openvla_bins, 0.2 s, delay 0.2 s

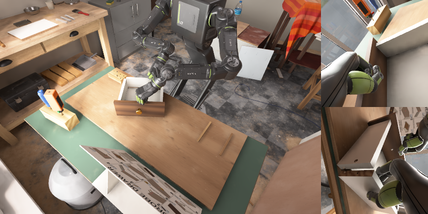R -57 -154 1079, -54 53 66, -7 75 -66, 9, tips 15 35 124, 25 58 125, 6 59 125, -10 43 56, -22 42 51. L -99 -21 930, -16 71 69, 93 -13 35, 0, tips 35 -65 102, 21 -42 64, 5 -41 64, -10 -37 59, -22 -38 54. Base. Camera 1594, 1 -67 -74

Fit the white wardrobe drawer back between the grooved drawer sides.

129 129 127 128 126 126 0 128 128 128 128 128 128 128 128 128 128 128 128 128 128 128 129 128 128 128 129 127 0 128 128 128 128 128 128 128 128 128 128 128 128 128 128 128 128 128 128
